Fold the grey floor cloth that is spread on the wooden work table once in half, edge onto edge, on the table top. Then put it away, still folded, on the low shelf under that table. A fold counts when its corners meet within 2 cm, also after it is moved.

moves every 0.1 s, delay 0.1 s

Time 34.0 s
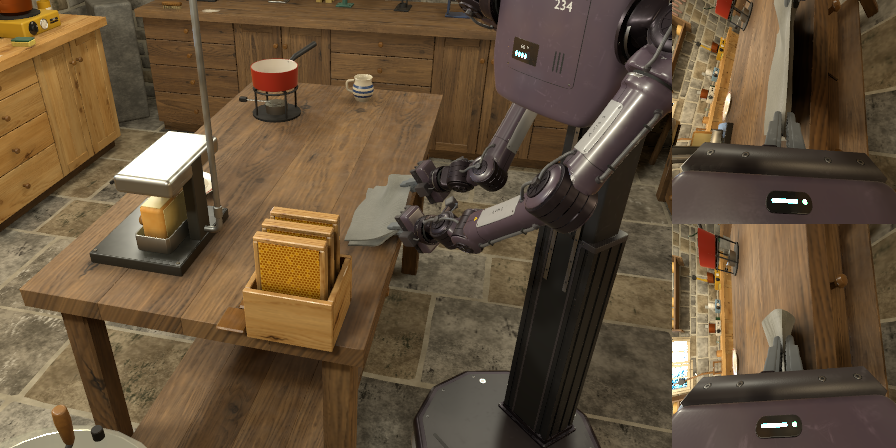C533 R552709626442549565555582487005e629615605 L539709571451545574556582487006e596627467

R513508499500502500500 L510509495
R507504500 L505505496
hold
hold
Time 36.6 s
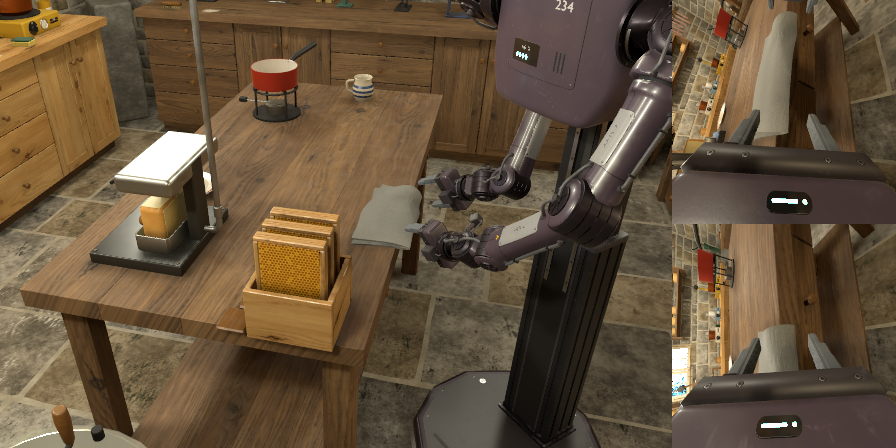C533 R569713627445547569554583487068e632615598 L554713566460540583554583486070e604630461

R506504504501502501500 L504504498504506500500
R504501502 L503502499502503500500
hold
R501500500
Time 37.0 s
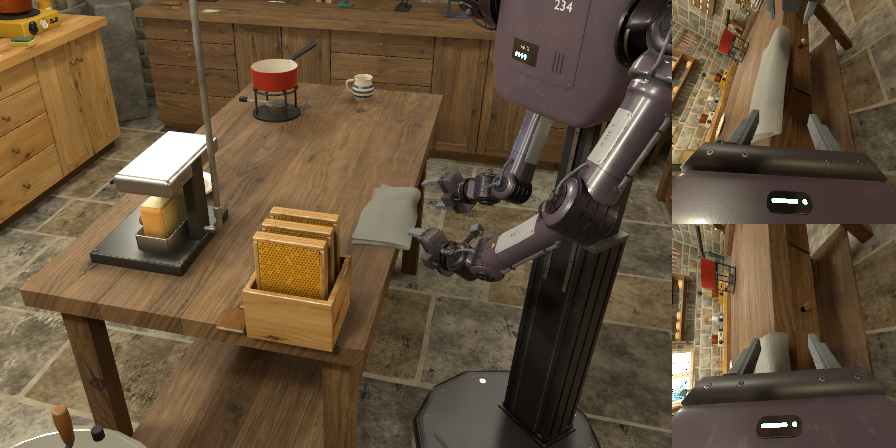C533 R570714628446546571553584486068e632616597 L555715565465536587553584486070e603630463

hold
hold
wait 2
R500500500 L500500500
hold
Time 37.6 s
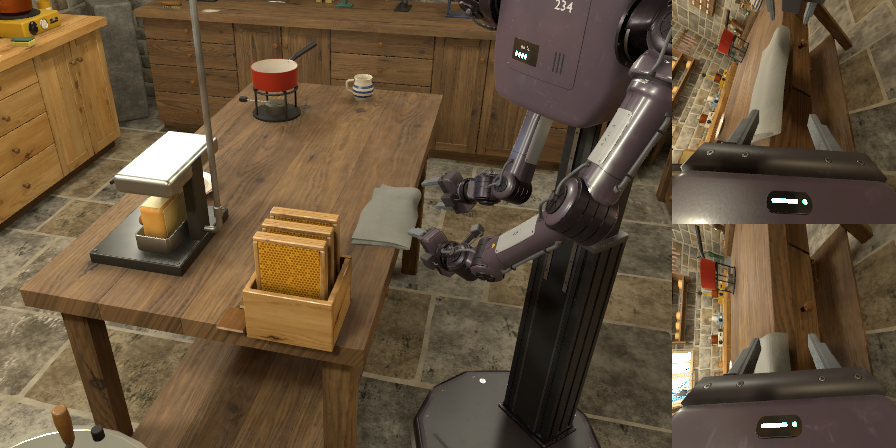C533 R570715628446546571553584486068e632616597 L555715565465536587553583486070e603630463

hold
hold
R498500494499498500500 L501500500500499500500
R495501488498496501504 L501500500499497501500
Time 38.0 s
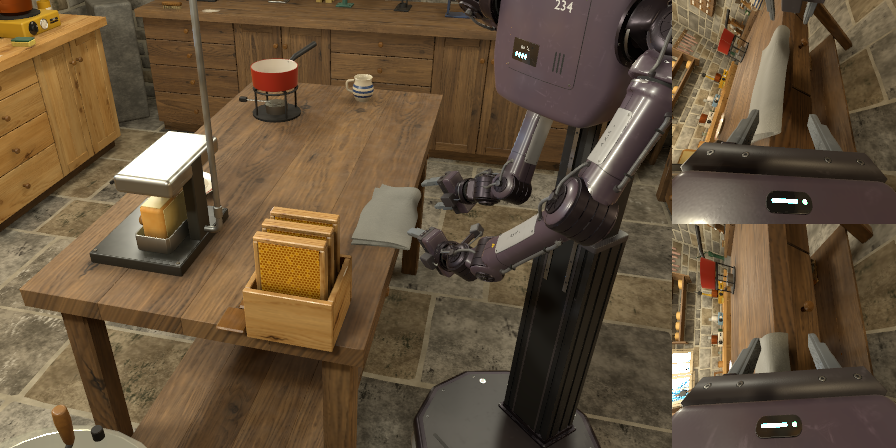C533 R570715628446546570553584486068e632616597 L554715565465536586553583486070e603630463

R491502479495492501500 L501499501497495501500
R486503470493489502506 L501499502495493501500
R484503465492487503500 L501499502495492502500
R484503463491486502503 L501499503495491502500
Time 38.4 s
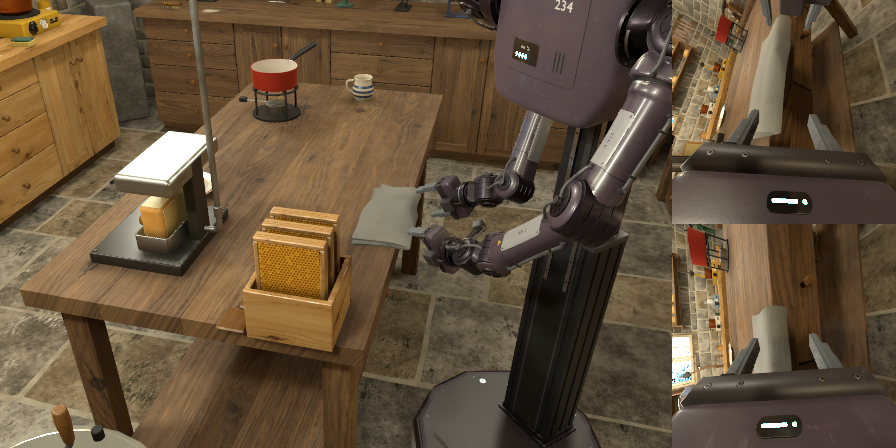C533 R563716615434551556553584487074e632615600 L555715566456541580553584487070e606631462

R483502470493488502500 L498500503495492502500
R482502479495491502500 L494500503496495501500
R481502489497495501500 L488500504498497500500
R481501499498498500500 L484501505
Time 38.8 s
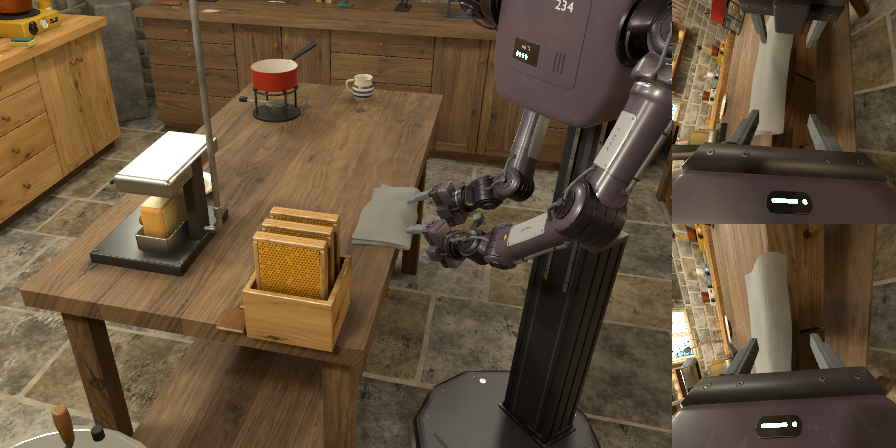C533 R556717605426553542553584487075e630615603 L553715567449544574553584486070e607633464

R482501503 L483501505
R485501504 L484500504
R489500503 L488500503
R494499502500500501496 L493500502500500501497
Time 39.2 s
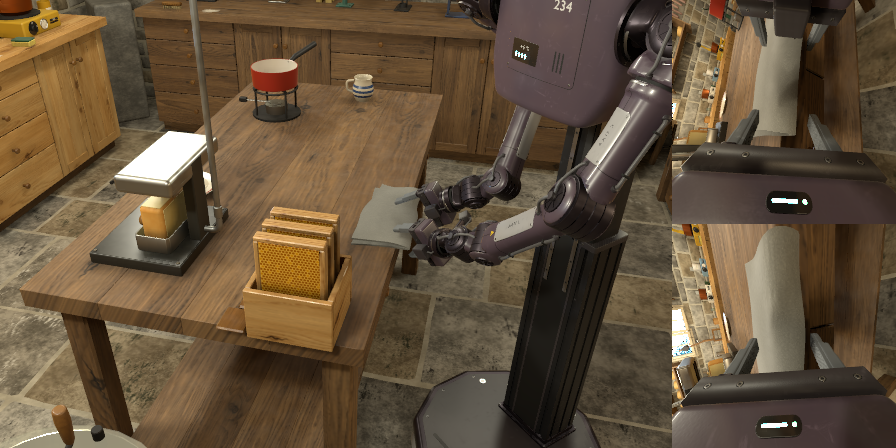C533 R549718606426554541553583486075e627617605 L545715570449545573553584487070e605632468

hold
R502497499501500500479
R504495499 L501499499500500500483
R506494499500500500461 L501499499500500500472
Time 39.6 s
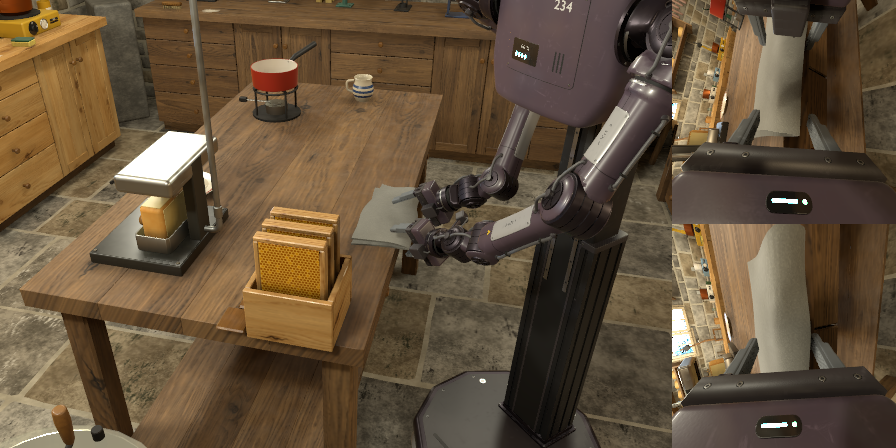C533 R548717606426553541553584487070e626617605 L544715570448544573553584487061e604632470

R507495499
R506496498500500500471 L501499500500500500480
R506498497
R506501498500500500494 L501499500500500500490
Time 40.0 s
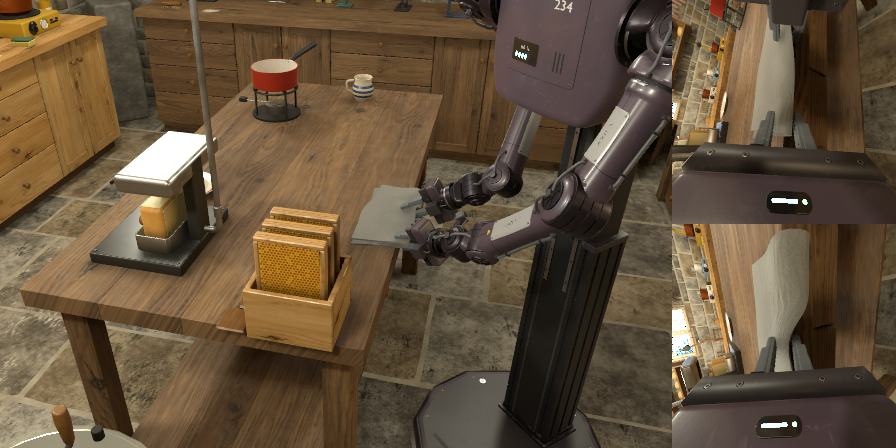C533 R550715606426553541553584487019e628615605 L544715570448544573553584486020e604632470

R505502499
R503501499
hold
R502500499
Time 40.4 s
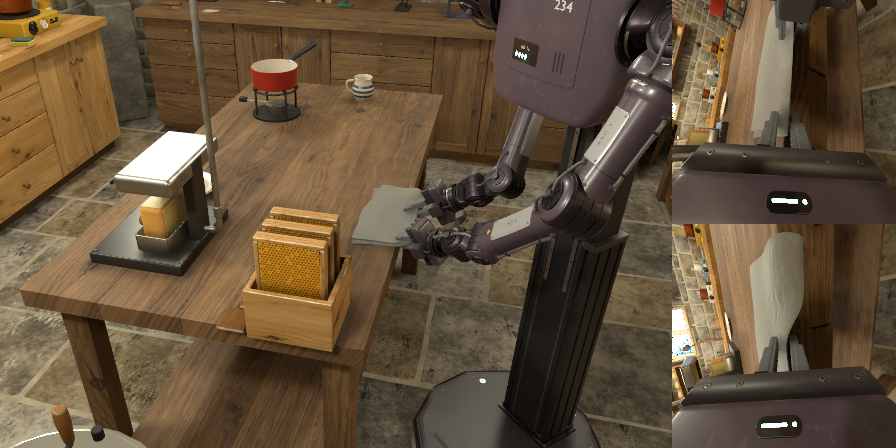C533 R552716606426553541553584487016e628615605 L544715570448545573553584486016e604632470

R502500499500500500492 L501500499500500500492
R501500500500500500492 L501500499500500500492
R501500500 L501500499500500500495
hold
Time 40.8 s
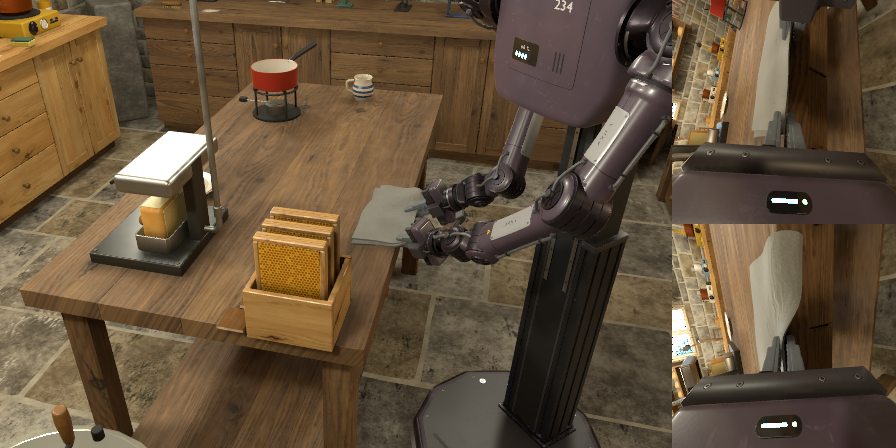C533 R552716606426553541553584487008e628616605 L544715570448544573553584487005e604632470

hold
hold
hold
hold
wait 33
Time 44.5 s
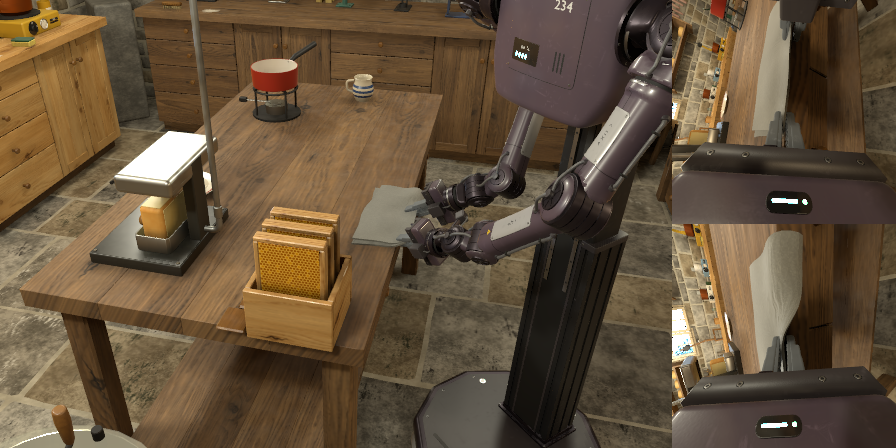C533 R552716606426553541553584487008e628616605 L544715570448544573553584487005e604632470

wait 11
R499496500 L499497500
R496491501 L496492501
R491484502 L490485502
R487478503500500500500 L485479504
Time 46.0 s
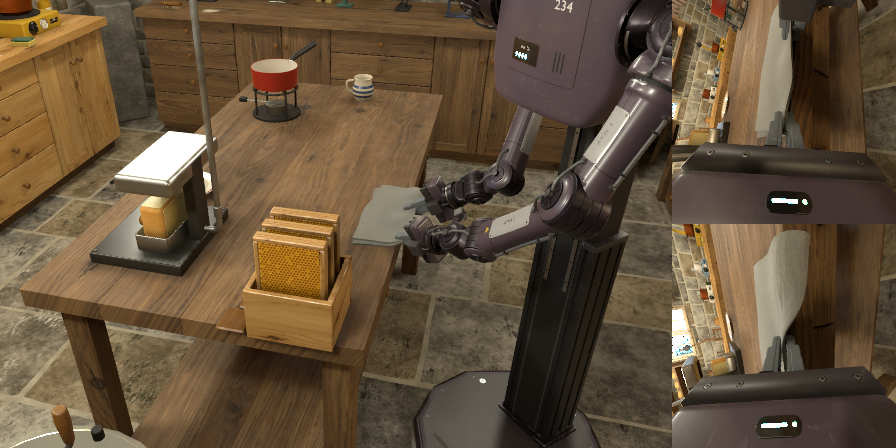C533 R550714606426554541553583487007e629615606 L542713570449545573553584486005e603632469

R485475504 L482475504500500499500
R482473505500500500500 L481473505
R479471506 L479472506500500501500e483488496
R477470506500500501500 L477471506
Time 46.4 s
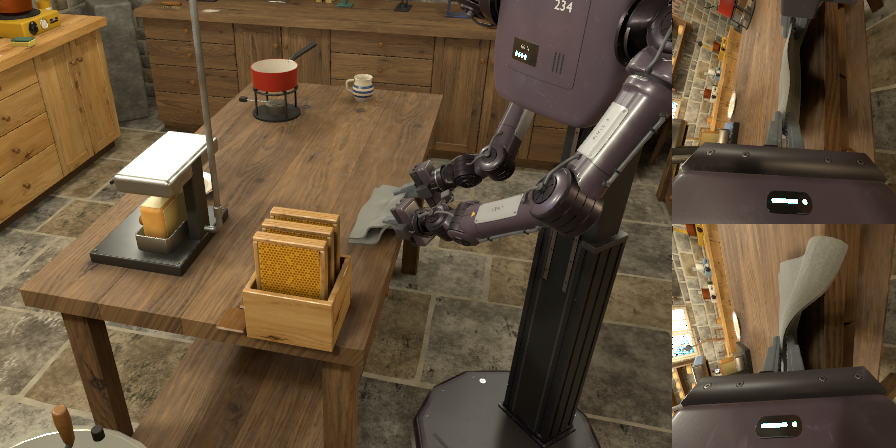C533 R542702608427554541554583487007e629610612 L533702572449545573554583486005e598628466

R474470507501500502500 L474470507501500502500
R473470507501500502500 L473470507
R472472507500500502500 L472472507
R471475507500500502500 L471475508500500501500
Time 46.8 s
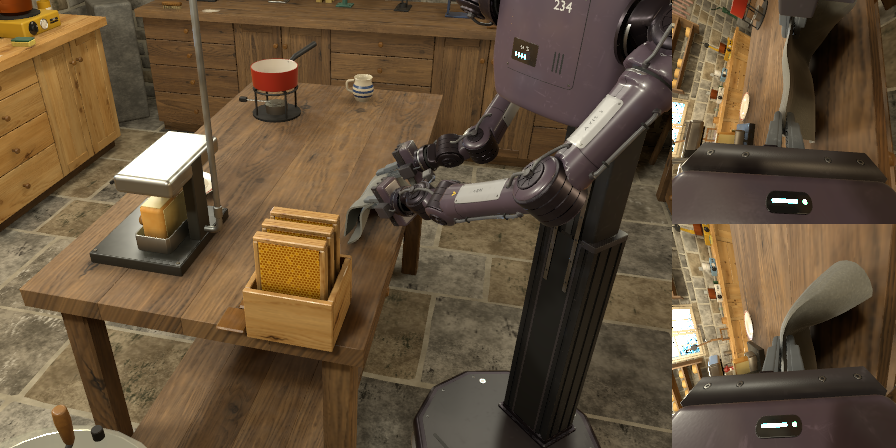C533 R530689611426553541553584487007e628607618 L521689576448544573552584487005e591623466

R472479508e487501512 L472479507
R474482507 L474482506
R481487505 L481487505
R489492503 L489492503
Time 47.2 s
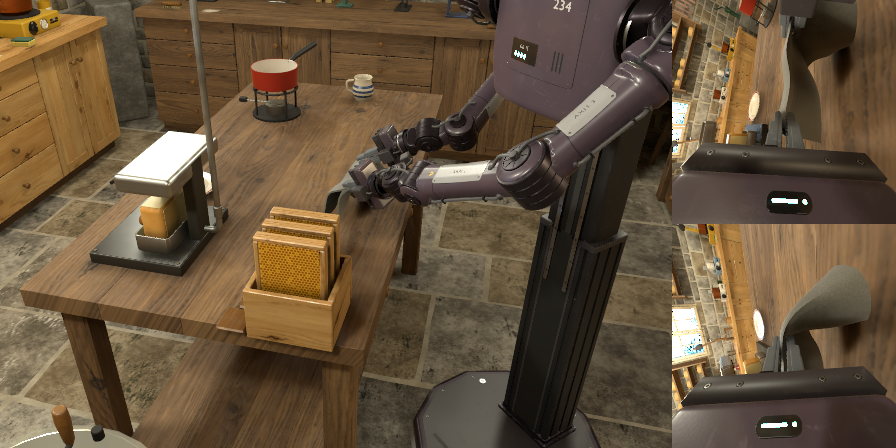C533 R518681614425552541552585487007e623607622 L508681579448544573552584487005e584618471

R496495501 L496496500
hold
hold
hold
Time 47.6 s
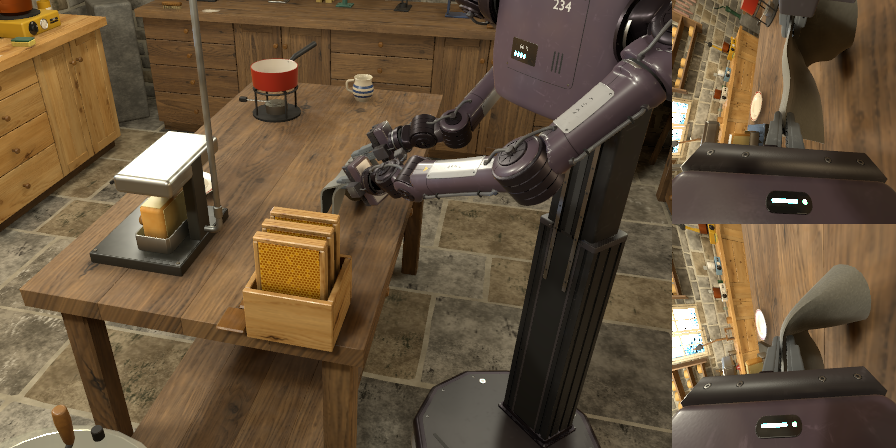C533 R515680615425552541551585487007e621607623 L506679579448544573552584487005e583617472

L501499500
hold
L502498500
R502499500
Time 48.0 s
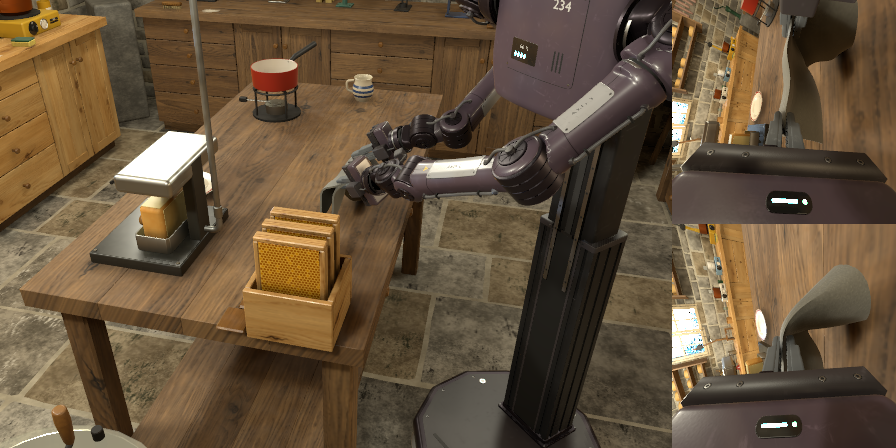C533 R515680615425552541551585487007e621607623 L506679580448544573552584487005e583617472

hold
L502499499501500501500
hold
hold
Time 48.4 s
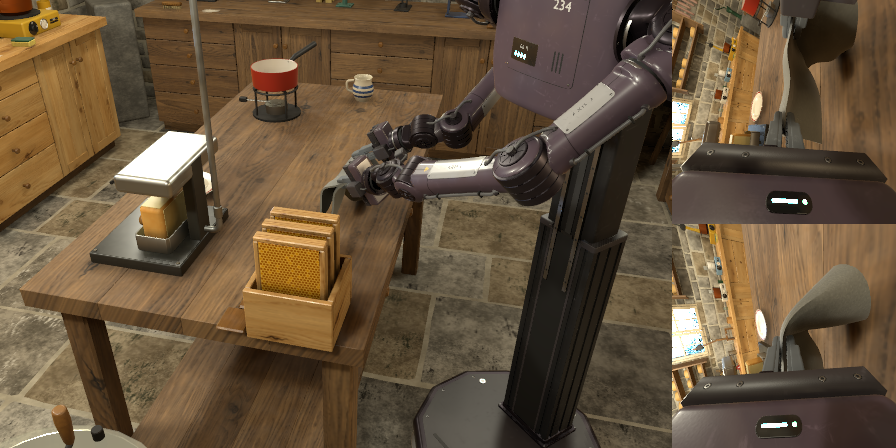C533 R516680615425552541551585487007e622607623 L507679579448543574552585487005e583617472

hold
hold
hold
hold
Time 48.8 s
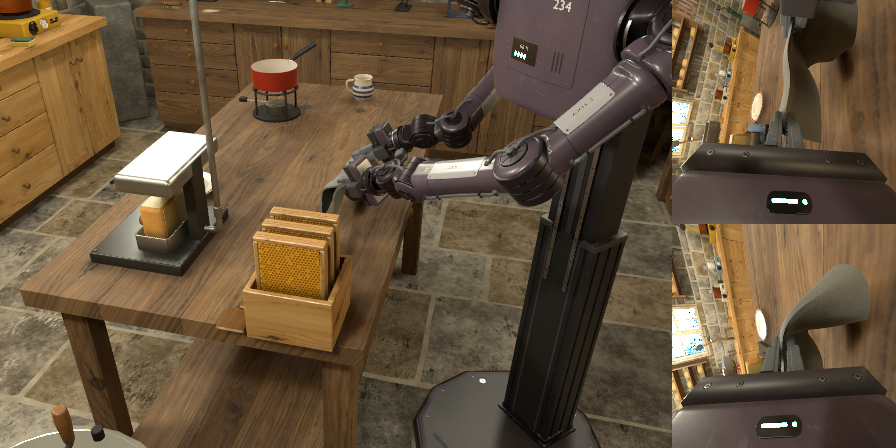C533 R516680615425552541551585487007e622607623 L507679579448543574552585487005e583617472

hold
R502496498499501501500 L501493498499500501500
R502491495497501502500 L500487496497501502500
R502486491494502503500 L500478493494502503500
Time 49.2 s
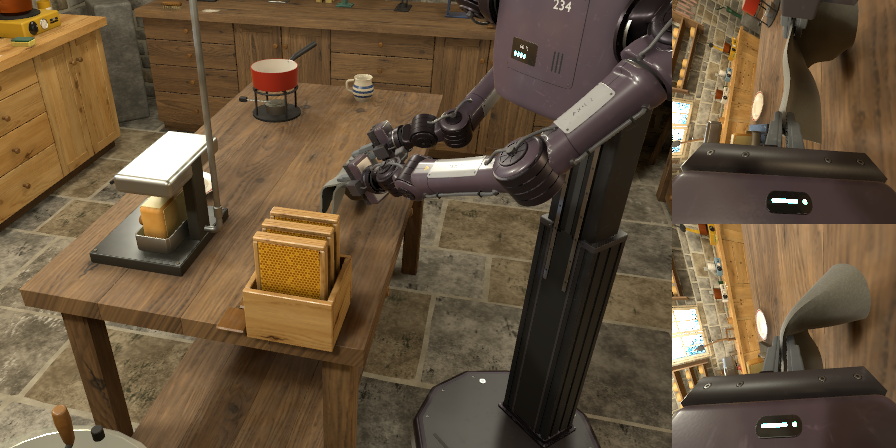C533 R516679614425552541551585485007e622607623 L506677579448544573551585486005e583616471

R502482487492503504500 L499471490492503504500e486479482
R502484483489504505500 L498468487490504505500
R502488479487505506500 L498470485488504506500
R501491477485505507500 L498472484487504506500
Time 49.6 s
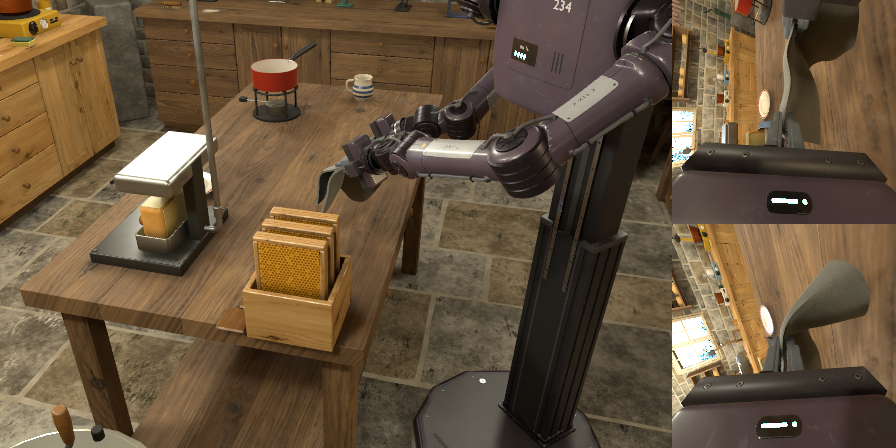C533 R516672608424553537544585470007e625605622 L505665574448550569545585473005e578608464

R500493476485505507500 L497474484486505506500
R500495474484505506500 L497476484485505506500
R499497472484504506500 L498478484485504506500
R498498471484504506500 L497481484485503505500
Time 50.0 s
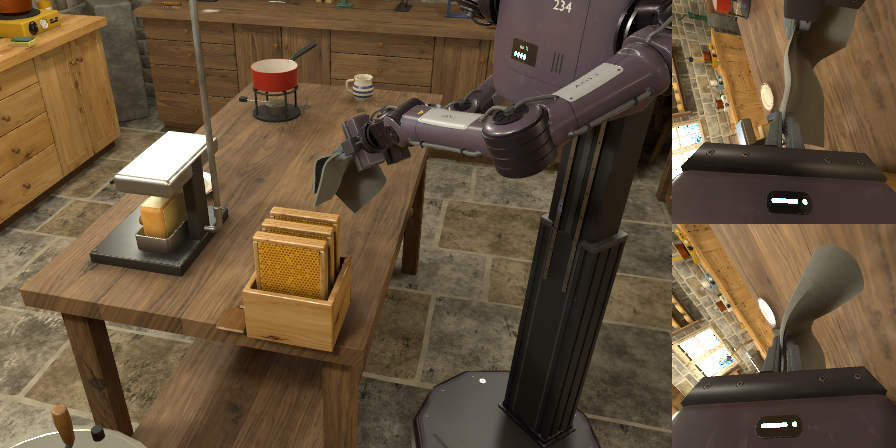C533 R516670597421554531533578447007e627607618 L504654567447559561534581452005e573597458

R497499470484504505500 L497483484485503505500
R497500469484504505500 L498483484485503505500
R497499468484503505500 L497483484485503505500
R497499468483503505495 L497484484485504505500
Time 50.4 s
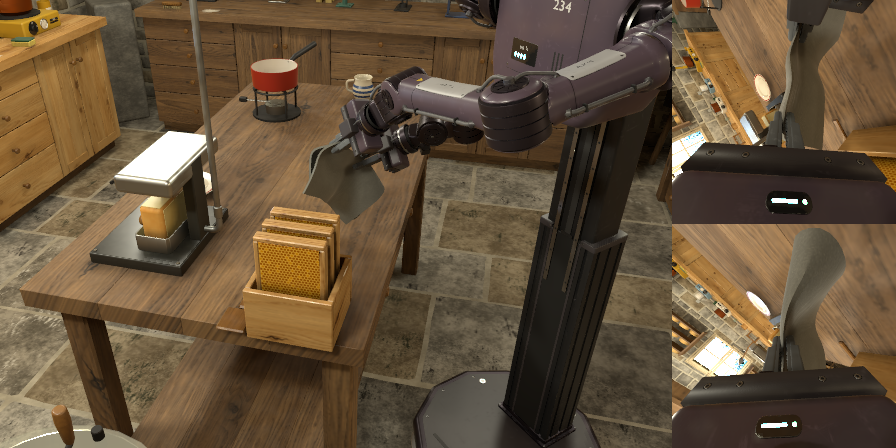C533 R514670583419554522523565428007e628611612 L502646560445567549526570433005e569586456

R496499469483504505500 L497485484485503504500
R496499467483503504500 L498486484485502504500e493473506
R496499466484502504500 L498488484484502504500e493475508
R495499465483502503500 L497490484484502503500
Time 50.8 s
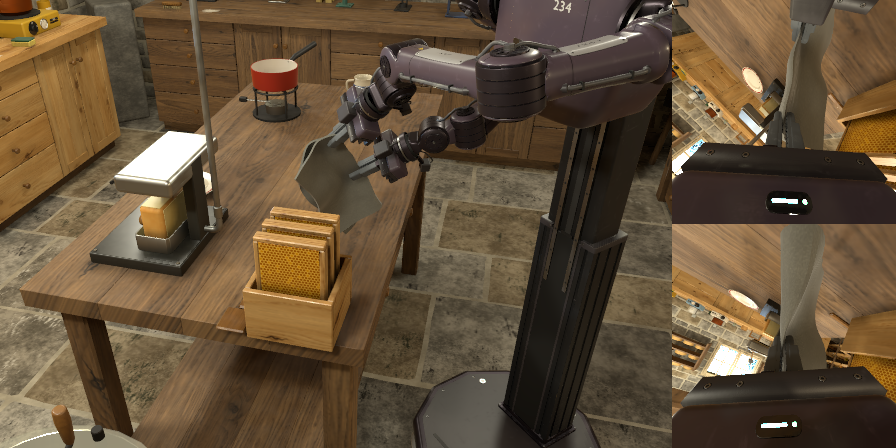C533 R511670569416553512516545412004e628616606 L500640553442573535519554418005e566575458

R495498464483502503500 L497491484484502503500
R495498463483502503500 L498491483484502503500
R495498464483502503500 L498491484484501503500
R495498465483502503500 L498492485485501503500
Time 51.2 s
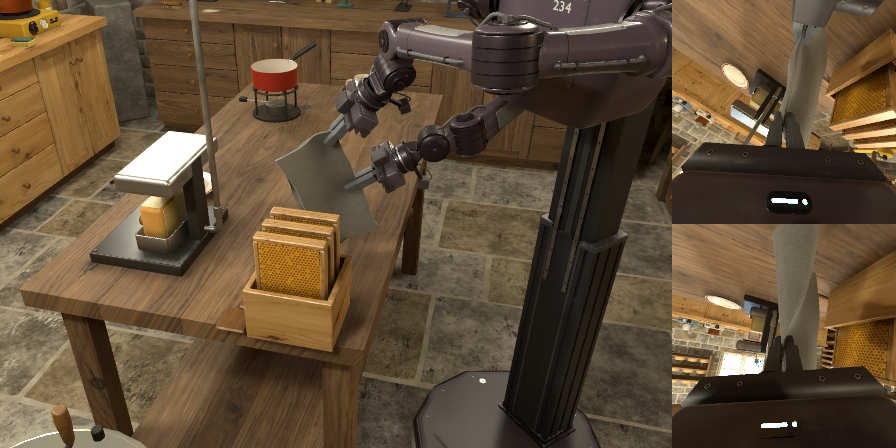C533 R509669553414551502511522403004e626620599 L498636545440577519514533407005e564567462

R496497469485502503500 L498492486486501503500
R498498477488501502500 L499494489489501502500
R499499486493500501500 L500496494493501501500
R500499493497500500500 L501498497497500501500
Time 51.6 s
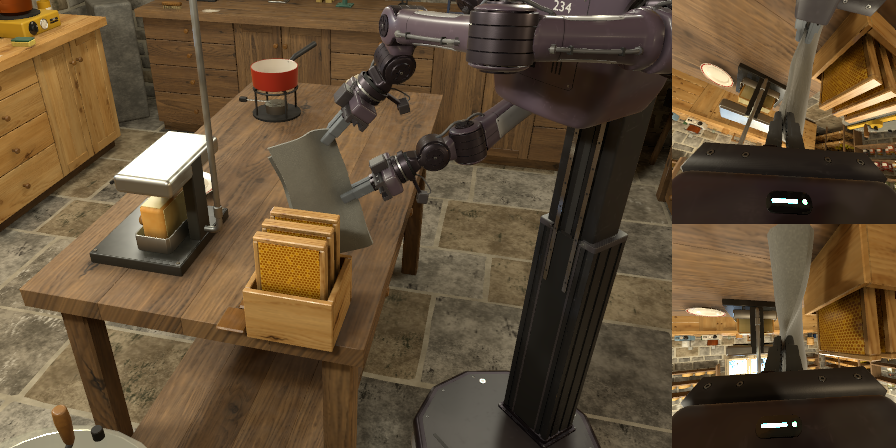C533 R506669541412548494508502400004e625624593 L497634540437578505512516402005e563561468

hold
hold
hold
hold
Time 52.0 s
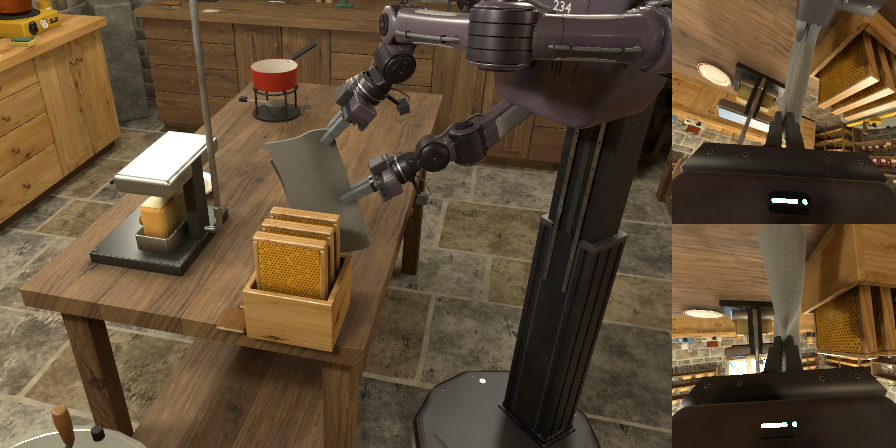C533 R506669540412548493508501400004e624624593 L497634540437577504512515402005e563561468

hold
hold
hold
hold
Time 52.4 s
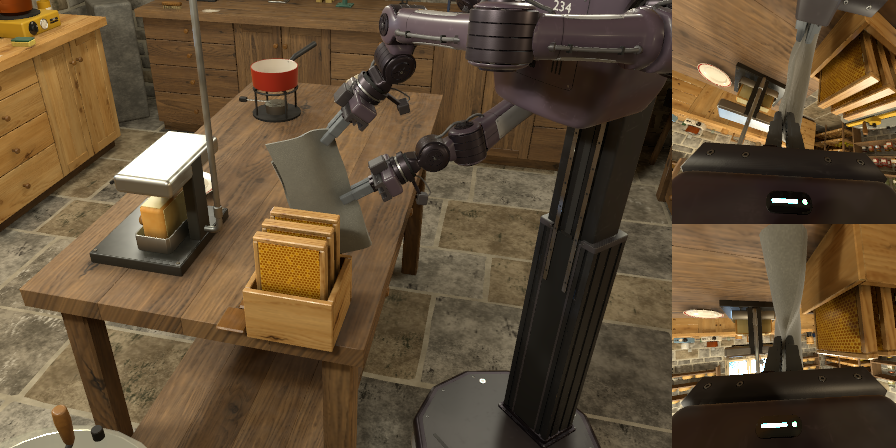C533 R506669540412548494508501400004e624624593 L497634540437577504512515402005e563561468

hold
hold
hold
hold
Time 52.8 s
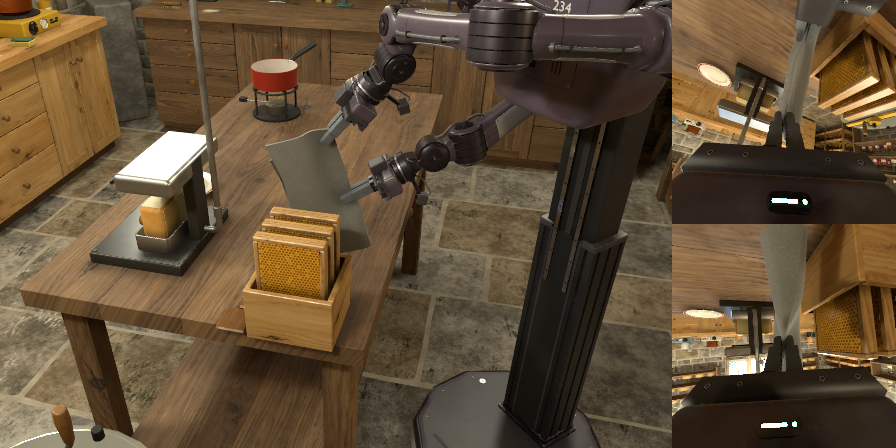C533 R506669540412548494508501400004e624624593 L497634540437577504512515402005e563561468

hold
hold
hold
hold
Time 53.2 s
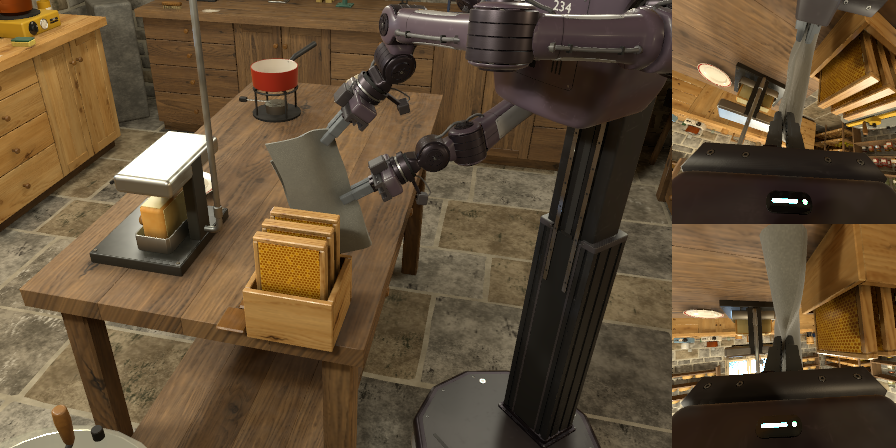C533 R506669540412548494508501400004e624624593 L497634540437577504512515402005e563561468

hold
hold
hold
hold
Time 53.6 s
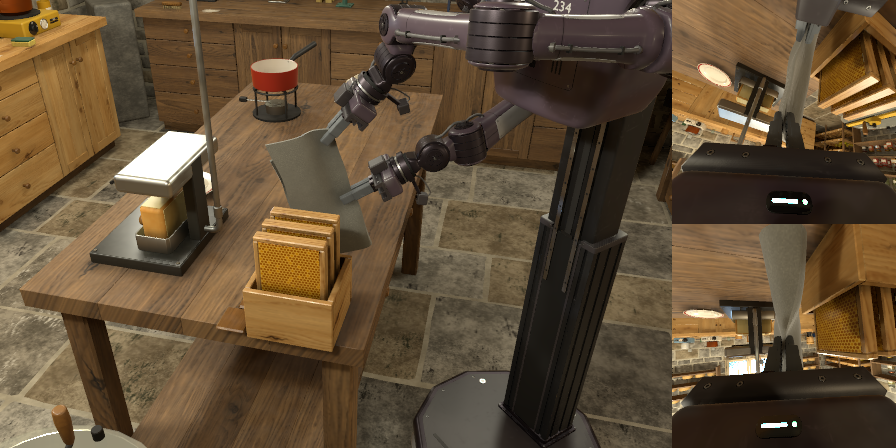C533 R506669540412548494508501400004e624624593 L497634540437577504512515402005e563561468

hold
hold
hold
hold
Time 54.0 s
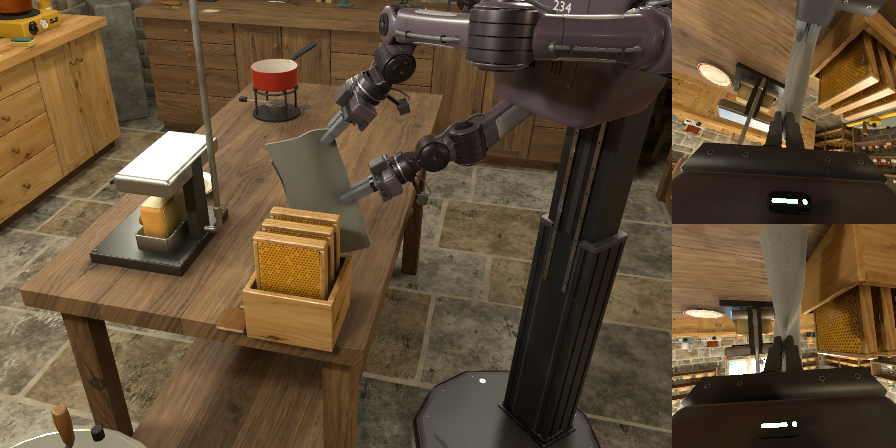C533 R506669540412548494508501400004e624624593 L497634540437577504512515402005e563561468

hold
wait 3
R502500500499500500510
R502500500499500500508
hold
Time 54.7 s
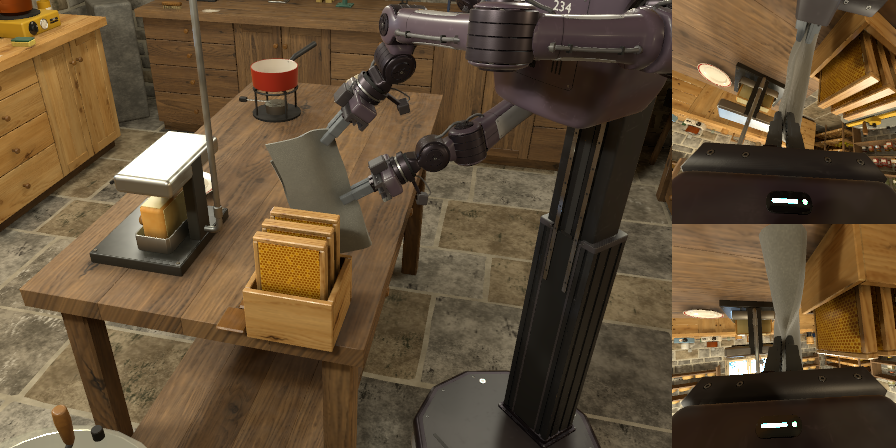C533 R506669540412548493508500400004e624624593 L497634540437577504512515402005e563561468

hold
hold
hold
hold
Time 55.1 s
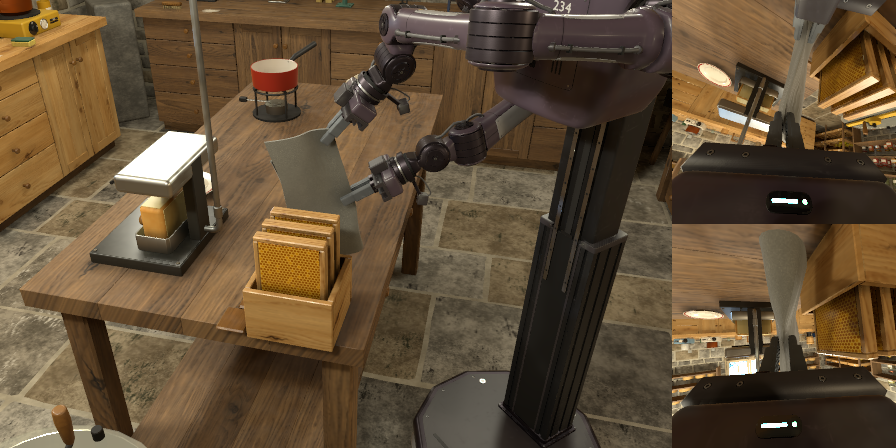C533 R506669540412548493508500400012e624624593 L497634540437577504512515402005e563561468

R501501499500501499500
R501504499501501497500
R502509499501502493500
R503514499501503490500e490508492
